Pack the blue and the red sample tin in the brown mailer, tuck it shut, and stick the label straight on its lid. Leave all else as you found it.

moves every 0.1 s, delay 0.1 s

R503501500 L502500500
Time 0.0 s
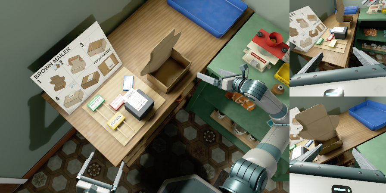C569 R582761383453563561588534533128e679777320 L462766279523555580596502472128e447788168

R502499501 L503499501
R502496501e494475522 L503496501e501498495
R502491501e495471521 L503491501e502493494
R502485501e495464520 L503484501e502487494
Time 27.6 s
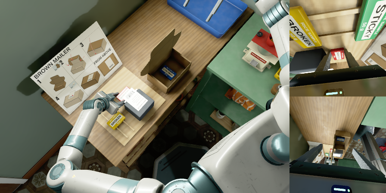C569 R565734452462582457575500434128e642692411 L471804365540579547424500565054e437714256

L488480501
L478464502
L472454502
L468446504
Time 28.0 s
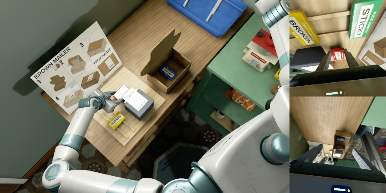C569 R565734452462582457575500434128e642693411 L466797365540579547424500565054e435710255

L471446507500499500500
L493456514500498500500e495482510
L519471517500496500500e499488517
L544485507500496500500e500494512
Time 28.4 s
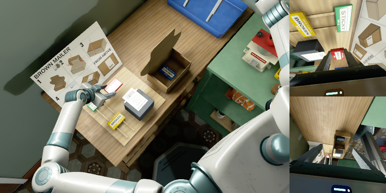C569 R565734452462582457575500434128e642693411 L458780368539579548423500563054e431702253

L556494491e500499501
L561497476501498500500
L562499470501498500500
L563500470
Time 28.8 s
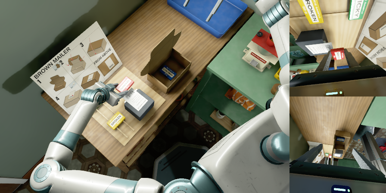C569 R565734452462582457575500434128e642693411 L475778366537579549420500560054e430699254

L565500475500499499500
L567500488500499499500
L567501503
L563501521500499499500
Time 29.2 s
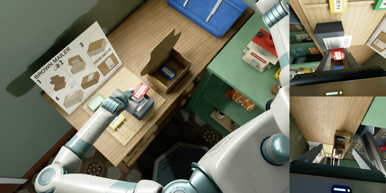C569 R565734452462582457575500434128e642693411 L496778359536578550419500559054e432705252

L557502535e524521552
L551501544500499500500e527516558
L548501549
L547501550
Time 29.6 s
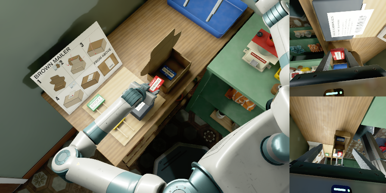C569 R565734452462582457575500434128e642693411 L514779371536578550419501558054e440713267

L546501550500499500500
L544501549
L542501546
L535501538
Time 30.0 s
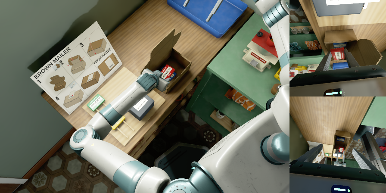C569 R565734452462582457575500434128e642693411 L529779388536579550418501557054e451718286

L526500528
L515500515
hold
hold
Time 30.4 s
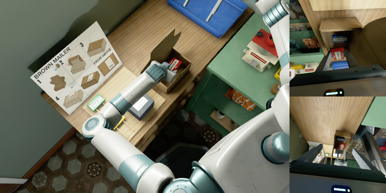C569 R565734452462582457575500434128e642693411 L537780398536579550418501557054e461719297

L502500499
hold
hold
hold
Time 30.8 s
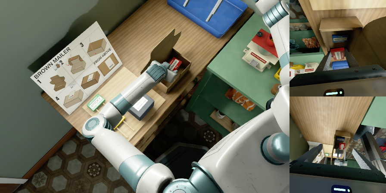C569 R565734452462582457575500434128e642693411 L537780398536579551418501557054e461719298

L501508503
L500518506500501500500
L500531506e508507503
L500539505
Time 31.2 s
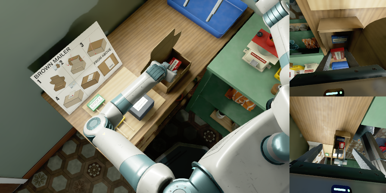C569 R565734452462582457575500434128e642693411 L537783399536579550418501558054e462720298

L501540503
L502538500
L502529499
L501522498
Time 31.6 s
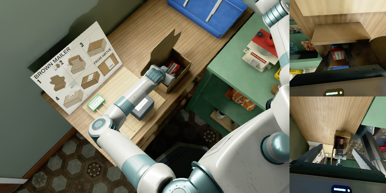C569 R565734452462582457575500434128e642693411 L536796400537579550419501558054e466724298

L501513499
hold
hold
hold
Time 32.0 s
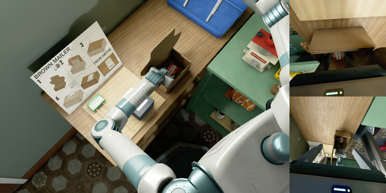C569 R565734452462582457575500434128e642693411 L536801400536579550418501558054e468727297

hold
L502500499500501500510
hold
L502500499
hold
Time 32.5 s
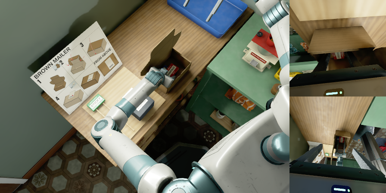C569 R565734452462582457575500434128e642693411 L536801400537578550419501559064e468727297

R501502499500500500493 L502493498
R499504498 L503482498
R498508498500500500483 L503465497
R496511497 L504450496
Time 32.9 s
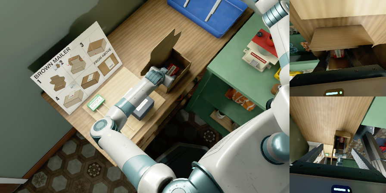C569 R565735452463582457575500434109e641693411 L536797400537578550419501559064e467726297

R495514497500500500485 L499442489e476474499
R493516497 L491443478501500500500e469473490
R492518497500500501481 L481450466501499500500
R490520496 L473457458501499499500
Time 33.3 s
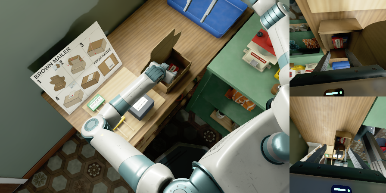C569 R562740451463582457575500434075e639695411 L534777394536578551418500558064e457717294

R489522495501500501482 L467463455501500499495
R489522495 L460466458
R491521496501500500487 L454467467499502501488
R492519497 L448469478498503502500
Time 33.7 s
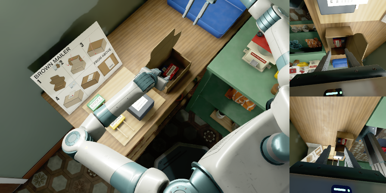C569 R558747450462582457575501434045e637698410 L523766382536577552418500557048e447713284

R494517497500500500491 L444472491497504503488
R494514498 L443476501496505503500
R496511498500500501495 L448480506496505503494
R497508498 L459484507497504503500
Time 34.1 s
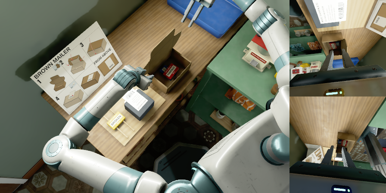C569 R555752449462582457576500434030e635701409 L504757379536580548421499561030e436700275

R499505498 L474490504498503502500
L488494502
R501501499
hold
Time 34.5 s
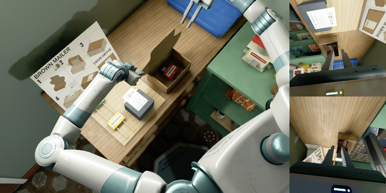C569 R554754449462582457576501435030e634702409 L494753380537581545423499564030e433693273

hold
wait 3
R502499498 L502501499
hold
hold
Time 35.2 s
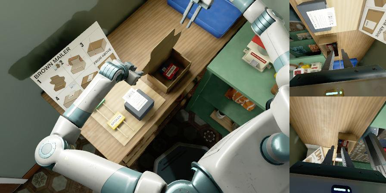C569 R554754449462582457576501435030e634702409 L494753380536581545423499564030e433693273

hold
R497509494 L506510504499501500500e504503508
R492519488 L509520509499502500500
R486532482 L514532515499503500500
R484537480 L516537518500503500500
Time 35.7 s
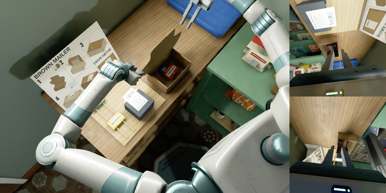C569 R553756448462582457576501435030e634703409 L495756381537582544423500564030e434694275

R485535481500500500500 L516534517
R488528484 L514527513
R493517489500500500500 L510516507
hold
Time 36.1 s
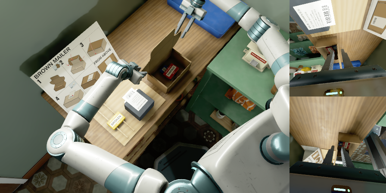C569 R547767442462582457576501435030e632710406 L499767387539582543425500567030e439700281

hold
L502500500
hold
hold
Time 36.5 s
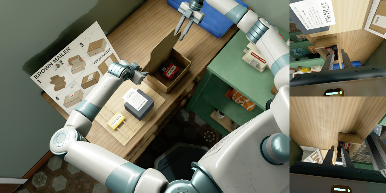C569 R546769440463582457576500435030e631711405 L500769388538582543425500566030e440702282

hold
R502500500500500500470 L502500499500500501470
R502501500500501500500 L502500499500499501500
R502501499500504500500 L503500498500496500500
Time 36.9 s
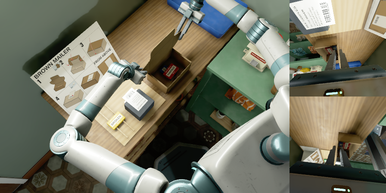C569 R547769441463582457576500435004e631711405 L500769388538582543425500566002e440702282

R504501497500509500500 L505500497500491500500
R506501495500515500500e517506495 L507500495500485500500
R507501494500520500500e526508492 L509500494500481500500
R508501492500522500500e530507491 L510500494499478500500
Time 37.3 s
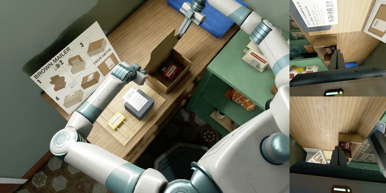C569 R547769440458582461568500427002e636712404 L501769387532582548418499557002e440703281

R508501492500523500500 L511500495499477499500
R507501492500524500500 L510500496499476499500
R506501492500524500500 L510500497500476499500
R505502491500524500500 L511500498500476500500e515519507
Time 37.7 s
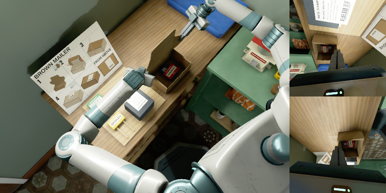C569 R549769437449582474546500411002e650714400 L504769386519582555406499533002e443709280

R505502491500524500500 L511500498500476500500
R505501491500524500500 L511500499499476499500
R504501490500524500500 L511500500499477499500
R503501490500523500500 L511500500500477499500
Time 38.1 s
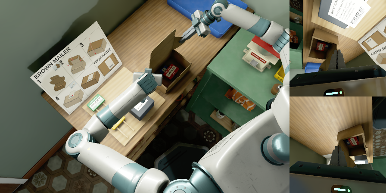C569 R550769434443582491515500401002e663716395 L507769385501582558400500502002e451718284

R502501490500523500500 L511500500500477499500
R501502490500523500500 L511499501500476499500
R501501490500523500500 L511499502500476499500e527514521
R500502490500523500500 L511500502500477499500
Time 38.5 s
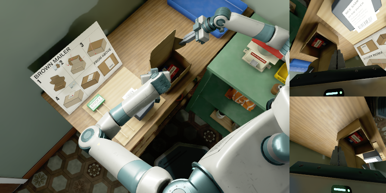C569 R550769431443582507487500401002e668717391 L510769386485581556403500474002e460725291

R500502490500523500500 L511500503500477499500
R498502490500523500500 L510500503500477499500
R498502490500523500500 L510500504500477499500
R497502491500523500500 L510500505500477499500
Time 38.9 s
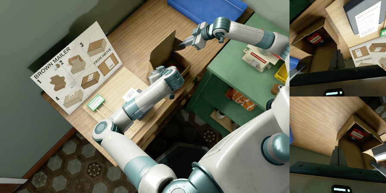C569 R550770429447582521464500407002e669721389 L512769387472581551413500452002e469728297

R497502491500522501500 L510500505500478499500
R499503491502519504500 L511501503503481502500e528506515
R501505491505515507500 L511503500506485505500e522506510
R505508490509509511500 L512506496510491509500
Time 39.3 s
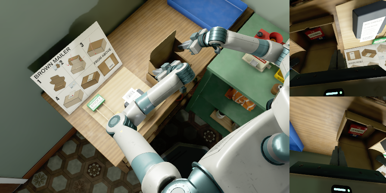C569 R549770426452581535441500419002e665728385 L515770388458580543428499431002e481731304

R508510490512504514500 L512509493512496512500
R510512490514501516500 L513510492514500515500
R511514490515500517500 L512512492514501516500
R511515490515500517500 L512513492514501516500e511511494
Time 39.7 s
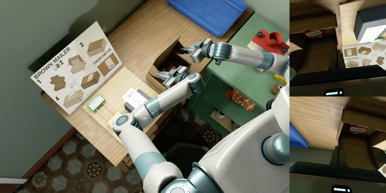C569 R551772424443566548437501423002e673734374 L518772386444565551432499426002e487735305

R510516491515500517500 L511514493514500516500e512510495
R509517492515500517500 L510514494514501516500e513510496
R508518492515499517500 L509515494514501516500
R507516492513499514500 L508513495512501514500e514515490
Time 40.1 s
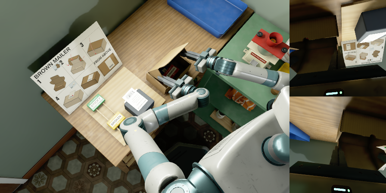C569 R553776421431543558436502423002e681742355 L521777384433543561432499426002e493739303

R506515493510499511500 L506510497510501511500e513516487
R505511495 L504506499e508512488
R504508496503499502500 Le501506493
R503506497
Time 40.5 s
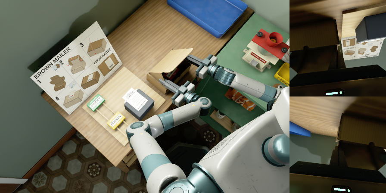C569 R554779420427527563435502424002e679752336 L523780382429528565432498426002e499744300

L501501501500500500500
hold
hold
hold
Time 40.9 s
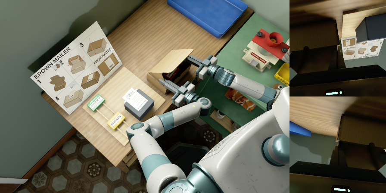C569 R555779420427527563435502424002e679753334 L523780382429527565433498426002e500745299

L501500501499501500524
hold
hold
L501500500
L506498495e500504494
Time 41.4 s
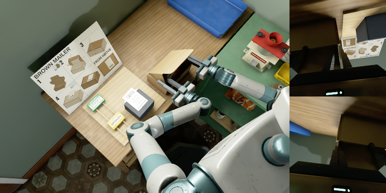C569 R555780420426526562436502423002e679752335 L523780383429527565432498427026e499745299

L514495487e507513485
L525490476e513523473
L532484466498502499497e517529463
L527479466496506499500e507528457
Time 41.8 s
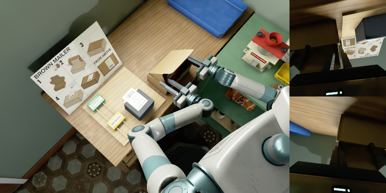C569 R555780420426526562436502423002e679752334 L526779379429528565432498427026e502748296

L510477473492512498500e487521455
L494476481490516498487e469513456
L484475486488519497500e460507456
L481474489488520496490e456500463
